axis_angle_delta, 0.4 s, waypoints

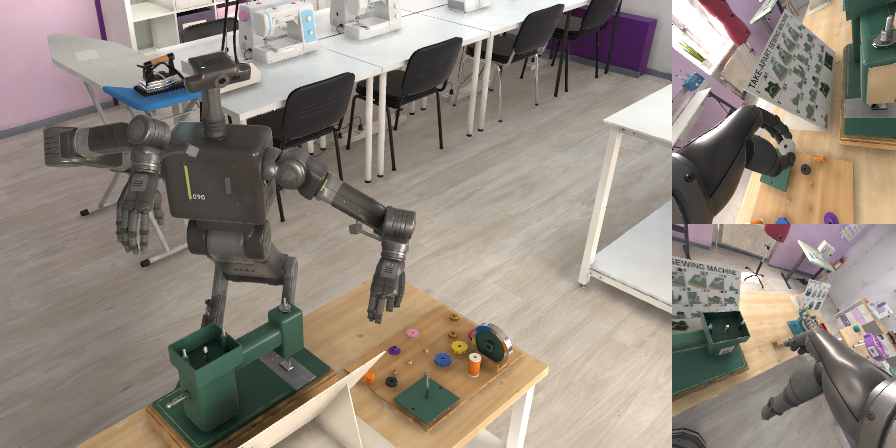R 504 10 460, 0 0 -100, 100 0 0, 96, tips 15 -12 123, 21 106 124, 4 106 125, -13 107 122, -28 104 102. L 414 505 226, 2 -9 -100, -100 5 -3, 18, tips 15 -31 124, 24 -64 125, 6 -65 125, -10 -43 56, -22 -41 51. Base. Camera 1722 621 1280, -84 -14 -52, -16 99 -1

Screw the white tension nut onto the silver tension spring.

right position: 0.0 0.0 0.0; rotation: 0.24 -0.97 0.05 0.1; thumb: 0.0 0.0 0.0
left position: 2.2 -13.1 7.2; rotation: 0.21 -0.02 -0.98 16.2; gripper: 0.3; thumb: 0.1 -1.6 -0.5; index: -0.2 1.0 -0.3; middle: 0.0 0.7 -0.3; ring: 0.0 0.0 0.0; little: 0.0 0.0 0.0
base: 0.0 0.0 0.0
